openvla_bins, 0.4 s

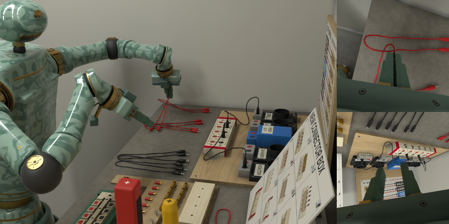R -64 27 1242, 71 48 51, -41 -30 86, 28. L 5 -71 1745, 14 70 70, 97 3 -23, 2. Base. Camera 625, -3 -94 -34

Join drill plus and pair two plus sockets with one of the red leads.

128 128 128 128 128 128 65 125 64 104 142 198 138 1 128 128 128
